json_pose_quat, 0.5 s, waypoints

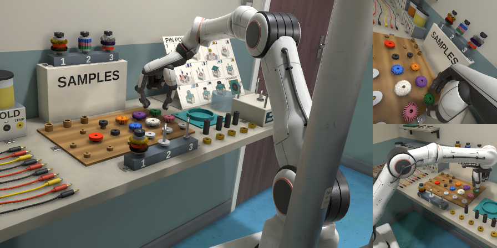R 757 6 49, 0 0 -100, 62 78 0, 45, tips 21 34 177, 34 100 178, 9 100 178, -14 57 94, -30 55 85. Base. Camera -360 558 463, 80 -49 -36, -49 -87 10
{"arm": {"position": [0.757, 0.006, 0.049], "rotation": [0.001, -0.330, -0.944, 0.002], "gripper": 0.045, "thumb": [0.021, 0.034, 0.177], "index": [0.034, 0.100, 0.178], "middle": [0.009, 0.100, 0.178], "ring": [-0.014, 0.057, 0.094], "little": [-0.030, 0.055, 0.085]}, "base": [0.000, 0.000, 0.000]}

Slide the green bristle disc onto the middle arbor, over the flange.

{"arm": {"position": [0.757, 0.005, 0.024], "rotation": [0.002, -0.330, -0.944, 0.002], "thumb": [0.021, 0.033, 0.177], "ring": [-0.014, 0.058, 0.093], "little": [-0.030, 0.056, 0.085]}}
